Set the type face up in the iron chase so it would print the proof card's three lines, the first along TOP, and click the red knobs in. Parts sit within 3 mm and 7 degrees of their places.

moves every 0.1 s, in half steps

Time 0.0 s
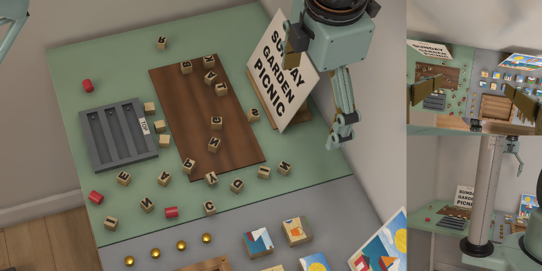C554 R548735437500600500533500406176e458592387

hold
R500504500
R500514500e500514500
R500528500e499528499
R500540500e500540500
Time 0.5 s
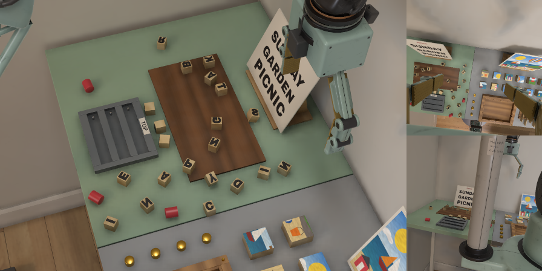C554 R548739437500600500533500406176e458595387

R500548500e501544501
R500552500e501546501
R500550500e501546501
R500544500e500544500
R500542500e499542499
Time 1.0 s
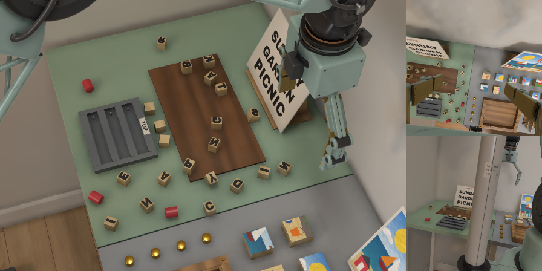C554 R548752437500600500533500406176e459607388

R500542500e499542499
R500544500e500544500
R500542500e500544500
R500542500e500542500
R500540500e500540500
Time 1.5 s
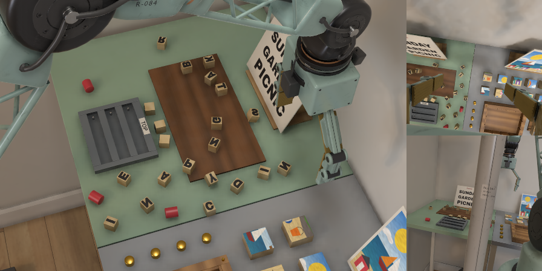C554 R548763437500600500533500406176e459619388

R500540500e500540500
R500538500e499540499
R500532500e497540497
R500522500e497530497
hold
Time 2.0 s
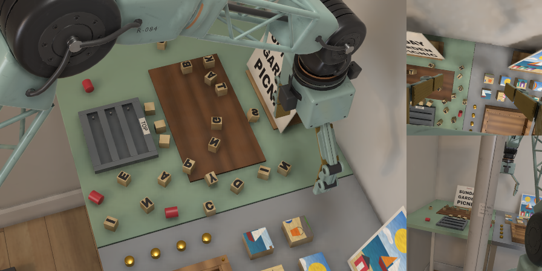C554 R548771437500600500533500406176e458629387

hold
hold
hold
hold
R489494512500498500460
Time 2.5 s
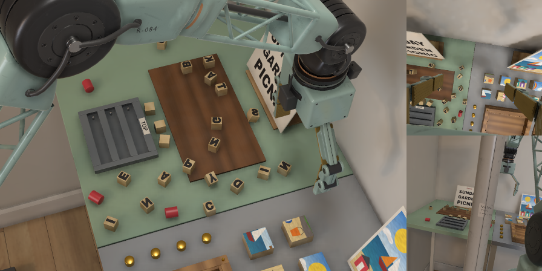C554 R548771437500600500533500406176e458629387

R476486527500494500460
R451472552500488500460
R429462573500482500500
R417456584500480500500
R417456587499480501500
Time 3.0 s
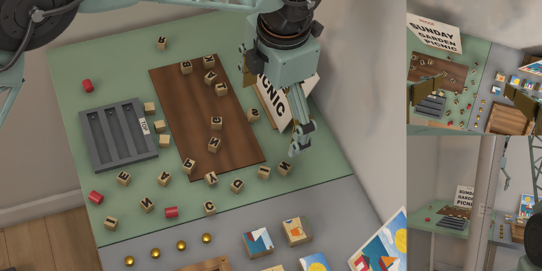C554 R532762454502600499546499411176e447624392

R418458585500480503500
R421458585502480504460
R424456579502482504460
R431462575502484504460
R448474555502488504460
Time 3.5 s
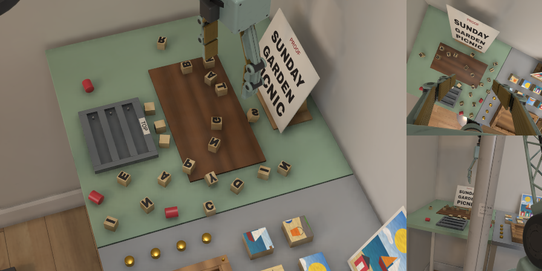C554 R512751475501600499560498420108e434620399

R469484534503492503460
R488494516503496503460
R496496504503498503460
R501500499500500503461
hold
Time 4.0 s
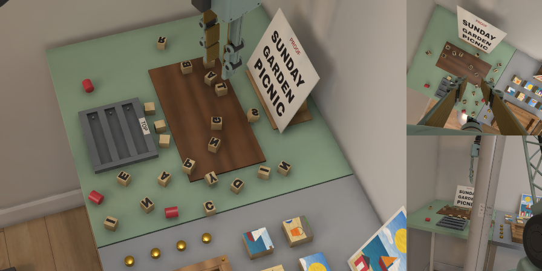C554 R509750478500600499562499422036e432620401

R501502501
hold
hold
R507518504501506501500
R519542512499512504500
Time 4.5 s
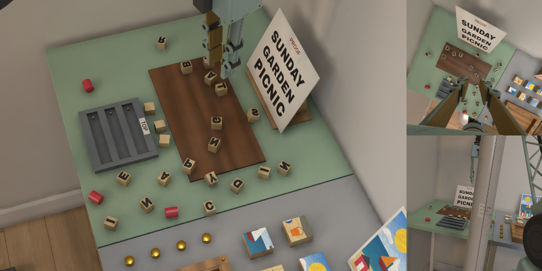C554 R510752478499600500560500420034e433621401

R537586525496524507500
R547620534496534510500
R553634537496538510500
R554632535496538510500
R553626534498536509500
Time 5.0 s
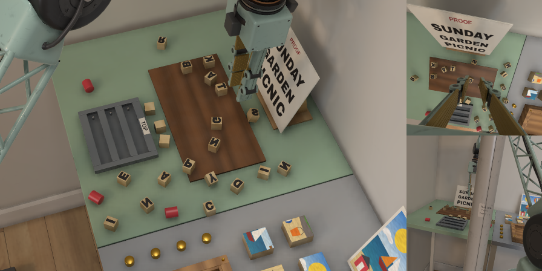C554 R523783487488599496533500405034e453642417

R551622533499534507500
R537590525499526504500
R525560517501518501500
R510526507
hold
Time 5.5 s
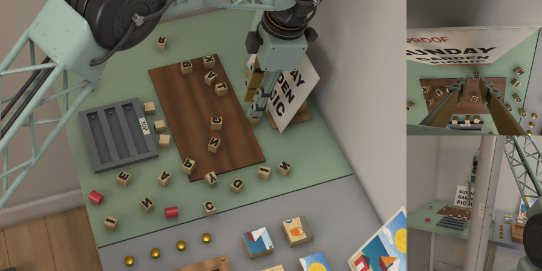C554 R530800492483599497516500401034e467660425

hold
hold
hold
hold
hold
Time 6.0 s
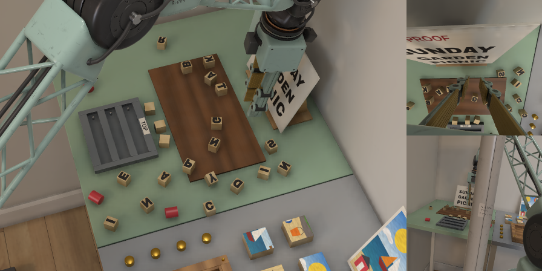C554 R530800492484599498516500401034e467659425

R501500499
R508496483500492497500
R516494458502482491500
R529496419506468484500
R537502393507458480500
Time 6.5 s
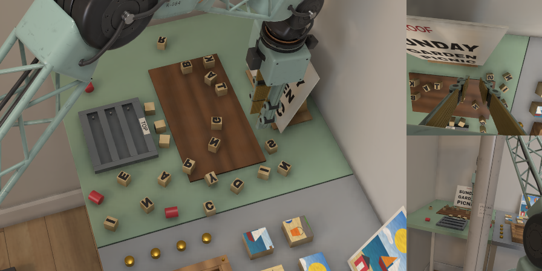C554 R534800480492600499533501405034e465653420

R532508410506464481500
R520510445502478489500
R509510475498490493500
R502504491497496497500
hold
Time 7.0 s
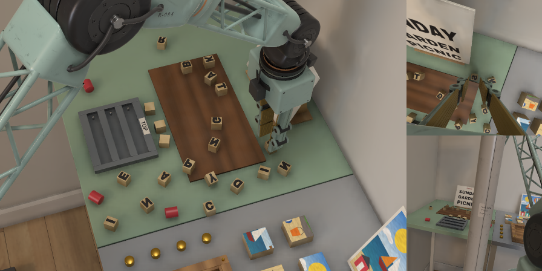C554 R538802469500600501547501412034e464645411

hold
R500520500
R501536501
R501540501
R499524501500500500478
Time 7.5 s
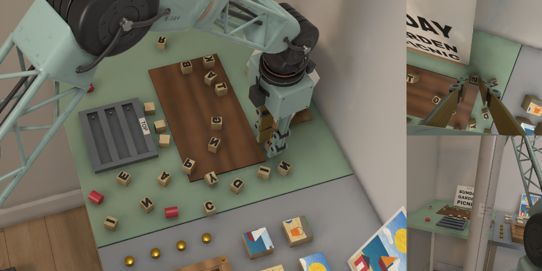C554 R538808469500600500547500412033e466649413

R500510500
hold
hold
hold
hold
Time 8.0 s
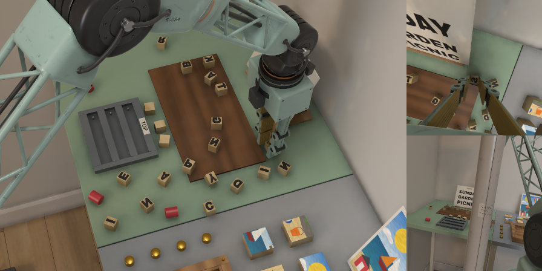C554 R538809469500600500547500412023e466649413

hold
hold
hold
hold
R500474500
R497448500500502500500
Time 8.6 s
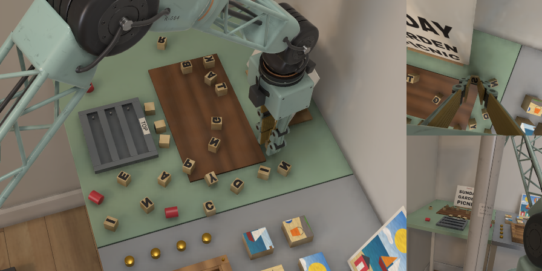C554 R538805469500600500546500411023e466648413

R482438500500512500500
R462456501500526500500
R432474501499546501500
R411488501499562501500
R400498501499570501500
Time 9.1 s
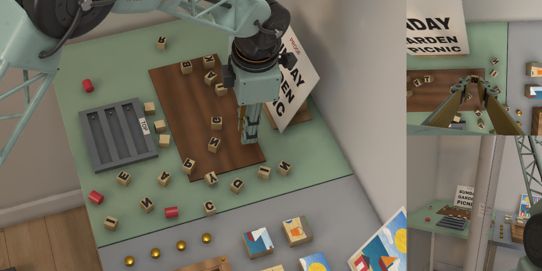C554 R522797469501600501510500400023e455638410

R398498500499570501500
R398498500499570504500
R401498500499570504500
R401500500499570504500
R395500500500570506500
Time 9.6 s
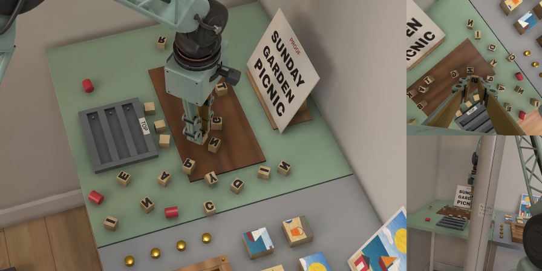C554 R496797469502600500447501415023e439628410

R395500500502570504500
R395500500500570503500
R402502501499566504500
R418510502499556504500
R438518501500542506500
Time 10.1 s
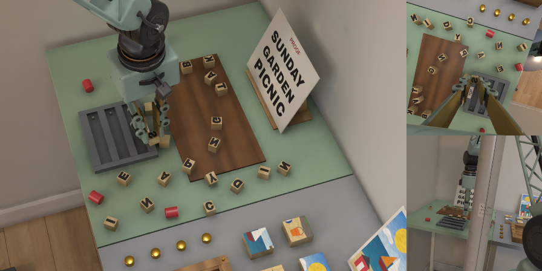C554 R471798469502600500409501458023e425622410

R457518500502528504500
R476512500500516503500
R490506502500508503500
hold
hold
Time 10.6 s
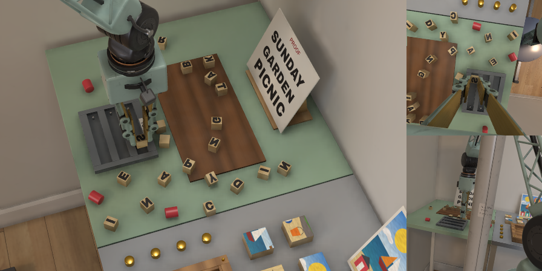C554 R466800469500600500405500468023e424622412

hold
R500514500
R500528500
R500530500
R500522497
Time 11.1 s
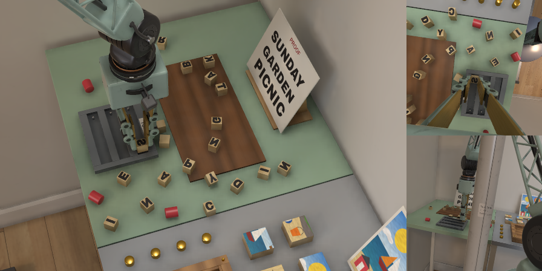C554 R466805469500600500405500468023e426624414

R501516496
R501512496
hold
hold
R500500500
hold
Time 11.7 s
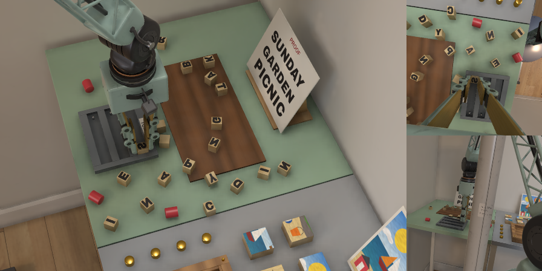C554 R466807469500600500405500468023e427625415

R500500500500498500510
R500500500500498500506
hold
hold
hold
hold
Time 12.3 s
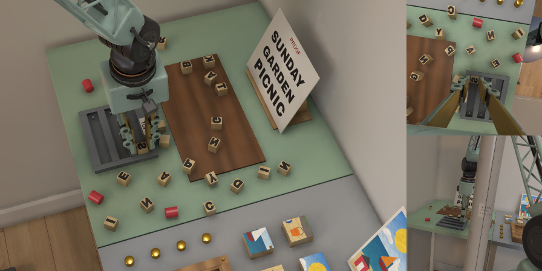C554 R466807469500600500406500467029e427625415

R500474500
R500450500
R504456501500488500500
R512486505500472500500
R523500507499452501500
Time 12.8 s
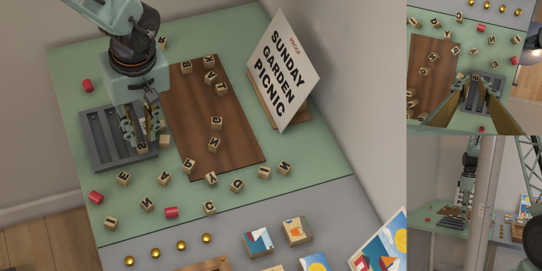C554 R467800469500600500409500458029e424622411

R532498510500434500500
R536500511500424500500
R535502512500424500500
R533506511499426499500
R532508510501428499500
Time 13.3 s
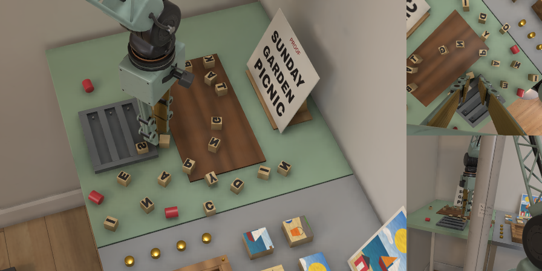C554 R476800472499600499453499412029e429625413

R527510508501438499500
R522508506501452499500
R514508505501468499500
R509506502501480499500
hold
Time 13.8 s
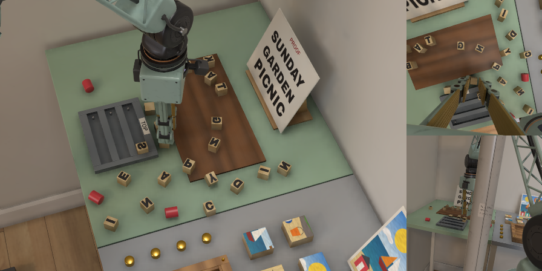C554 R481802473499600500492500400029e433628415

hold
hold
R500520500500498500500
R500536500
R500538500
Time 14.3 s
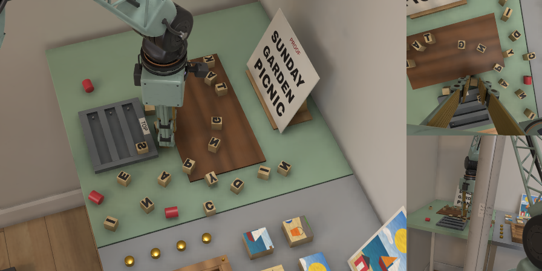C554 R481806473500600500494500400029e435630417

R500522500501500499483
R500510500
R500504500
hold
hold
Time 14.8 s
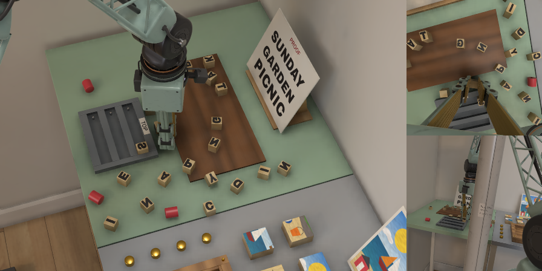C554 R481809473500600500494501400023e436631418

hold
hold
R500472500
R501448501
R506450500
R517478505
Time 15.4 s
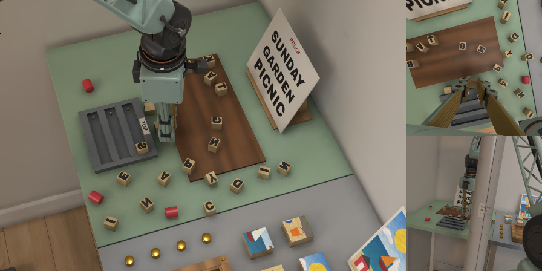C554 R482801474501600501494501400023e433627414

R539500513
R559512521499502501500
R553520518
R533522511
R513514504
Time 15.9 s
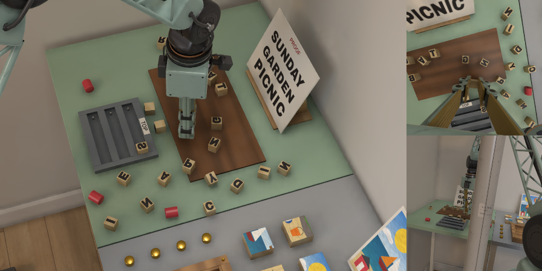C554 R493804477498600499493499400023e441633418

R504506501501500496500
hold
hold
R497510500500498500500
R497518500
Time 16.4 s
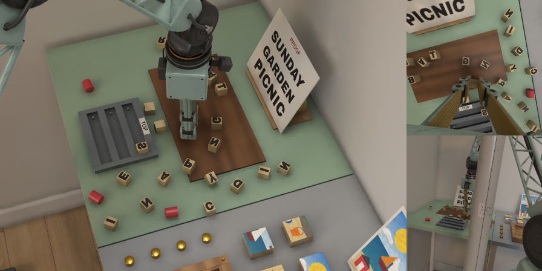C554 R493805477500600500494500400023e440634418

R500518500
R500508500500500500510
R500502500500500500507
hold
hold
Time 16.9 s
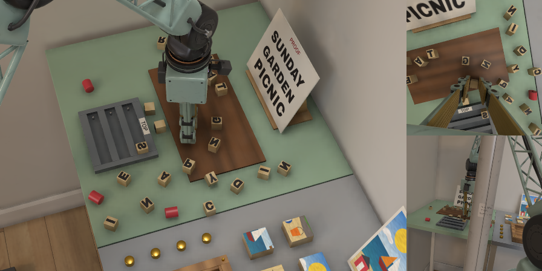C554 R493808478500600500494500400030e441635419

hold
hold
R500474500
R500450500499498499503
R495452503495498493500
R488478505491496486500
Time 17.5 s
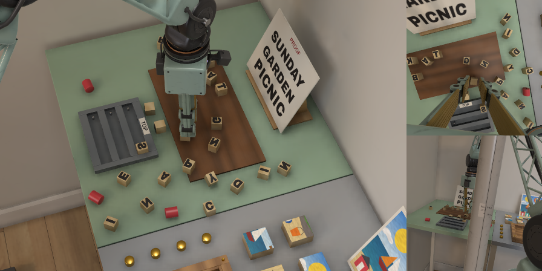C554 R493801477501600500495500400031e437631417

R478490507484492475500
R471486509480488466500
R468488512481486461500
R469492510486484461500
R469498510491482462500
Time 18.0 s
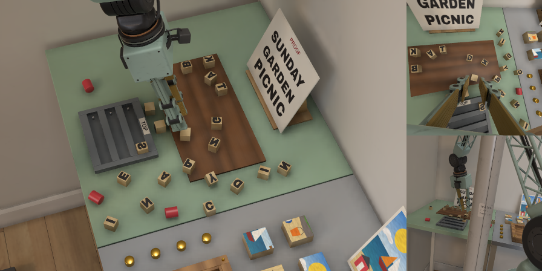C554 R486798480530595488503486401033e421628424

R468502509497482465500
R469504507500482467500
R472504504504482471500
R472508504509480478500
R473510503512480484500
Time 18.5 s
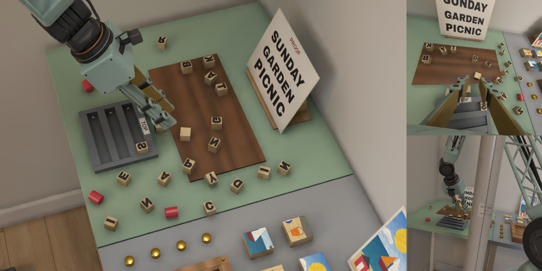C554 R478799481556583497516486402033e408627429

R475510501515482489500
R475510504517484493500
R479508503517486499500
R485508502513490501500
R492506500509494502500
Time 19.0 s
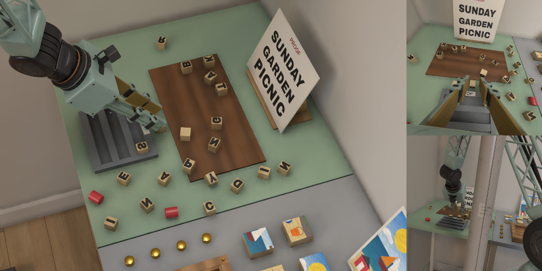C554 R472801482560578516528498404033e405625428

hold
hold
hold
hold
R499518499
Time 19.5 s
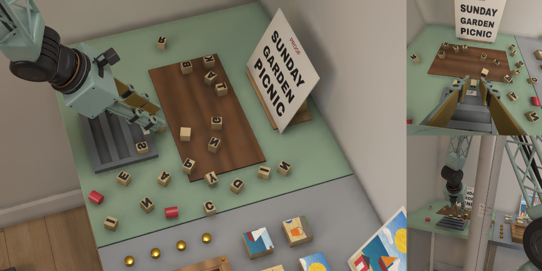C554 R472801482559579518529500404033e406625427

R497536500
R499538501
R500524500500500500476
R500510500
R500504500
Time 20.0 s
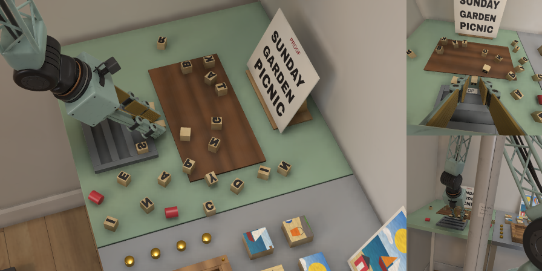C554 R472808482559579518529500404032e408630433

hold
hold
hold
hold
hold
R500486500
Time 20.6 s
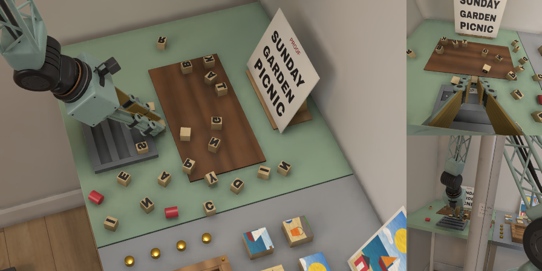C554 R472808482559579518529500404019e408630433

R500474500
R500474503498504496500
R503484505495508490500
R505486510491516489500
R508480509490522491500
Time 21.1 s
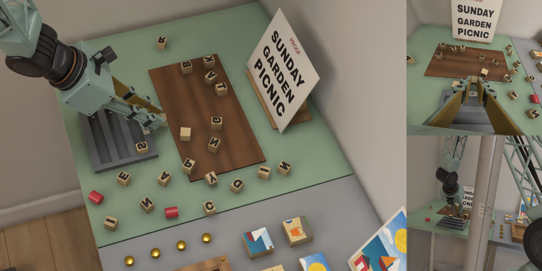C554 R472802483564576510522495403019e404628432

R506478511487526496500
R508480512489530503500
R508482512491532508500
R511484512495532514500
R512486511498532520500
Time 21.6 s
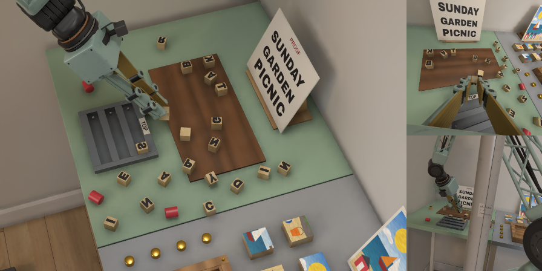C554 R475797486558580486495487401019e403631436

R513490509501532525500
R516494506505534531500
R517496508508534536500
R519498506512532543500
R520502505517532544500
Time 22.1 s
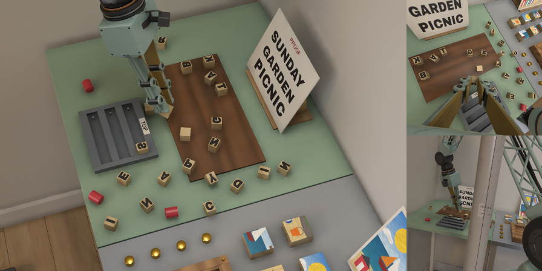C554 R478796489524594478470486406019e417633433

R520506502522530547500
R521508500525530550500
R523510499528528549500
R521512497531528549500
R520514496535530548500
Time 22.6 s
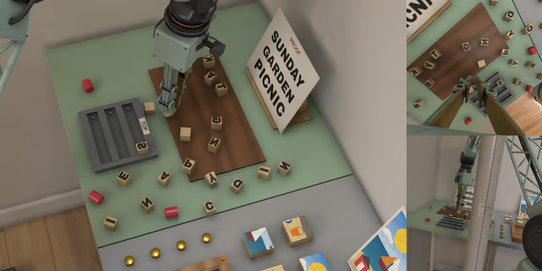C554 R483798489480598499452489413019e440637424

R517516493539530546500
R518518492544532544500
R515518492543534541500
R514522491543536539500
R511524491543538533500
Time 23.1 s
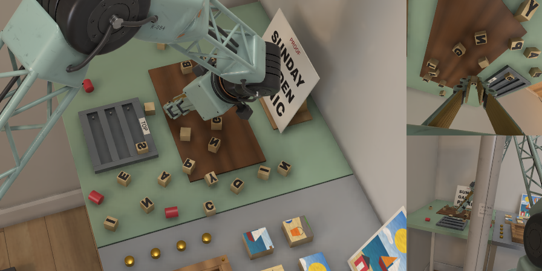C554 R487803489453578542431497428019e464645410

R511522491540538528500
R507516493528532520500
R501512493516520512500
R498508493506510505500
hold
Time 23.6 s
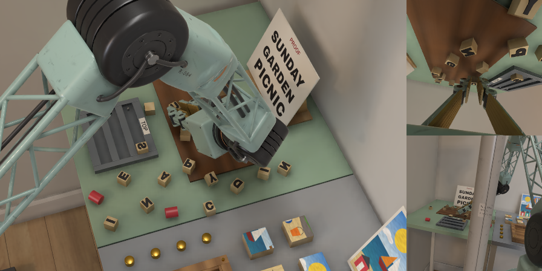C554 R488806488455562565418500443019e476651402

R499502499
R499500499500498500500
R499500499
hold
hold
R500502500
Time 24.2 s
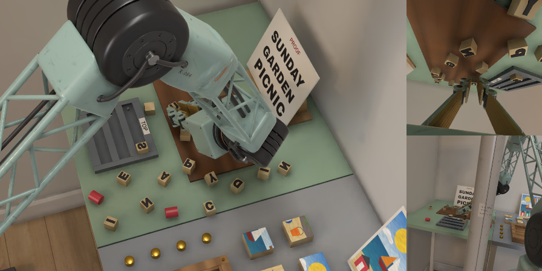C554 R488806487455562565418500443019e476651402

R500508500
R499516501
R499516501
R500510500500500500514
hold
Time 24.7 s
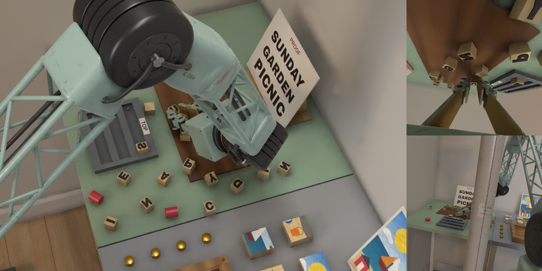C554 R488808488455561565418500442019e477653403

hold
hold
hold
hold
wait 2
R500474500
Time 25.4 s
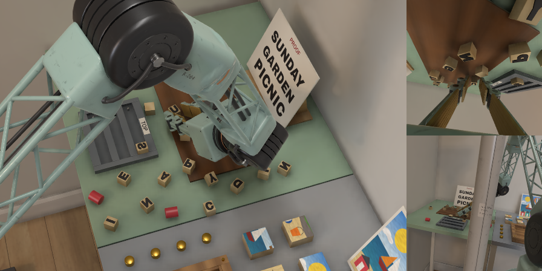C554 R488808488455562565418500442033e477653403

R500450500500500500504
R500456497496492499500
R504482498488482495500
R503492500477472487500
R501486499463468478500
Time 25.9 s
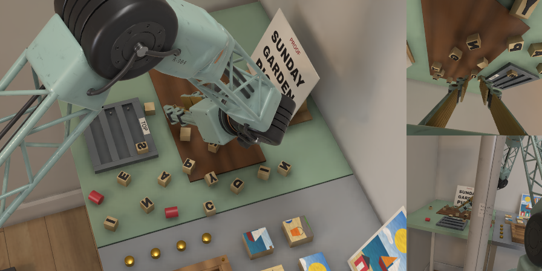C554 R488800487451568554425499434037e471647404

R503486500456468471500
R503488500453470466500
R500490500452472460500
R497490500454476456500
R496492499456478453500
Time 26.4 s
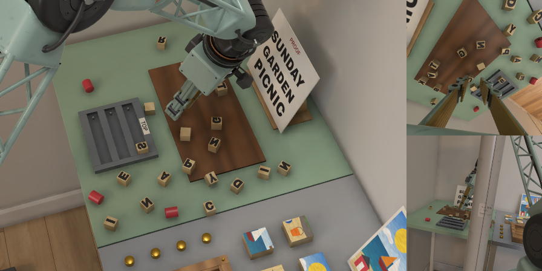C554 R489797486467594510442489419037e452640416

R494498497459478450500
R496500499462478447500
R496502496466478445500
R494504495470478446500
R491506492474476448500
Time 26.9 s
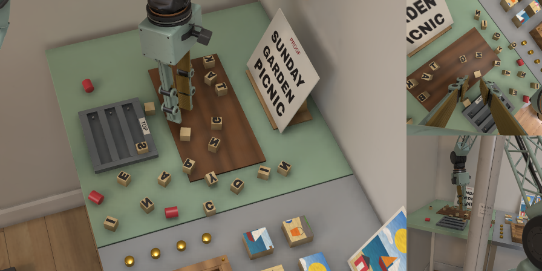C554 R487797485511597479452486413037e430636430

R494508492480474450500
R492508491483472453500
R494508489488470457500
R494510489495470461500
R496508486498470466500
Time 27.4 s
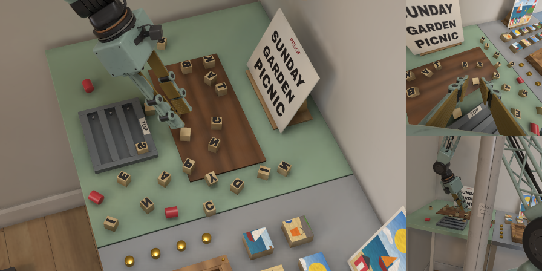C554 R486799482553581476470492405037e413635438

R498508485501470472500
R499510483504470477500
R498508485508476485500
R498506490507484493500
R500504494503492497500
